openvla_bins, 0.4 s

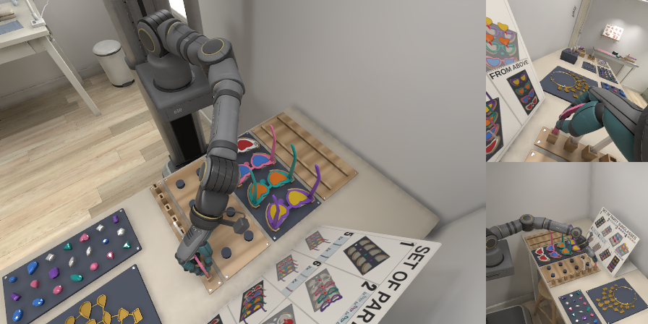R -85 229 476, 23 82 52, -86 42 -28, 0, tips 13 31 104, 14 44 106, 5 37 60. Base. Camera 1434, -2 -57 -82

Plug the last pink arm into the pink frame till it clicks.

138 98 101 128 128 128 0 128 128 128 128 128 128 128 128 126 128 128 128
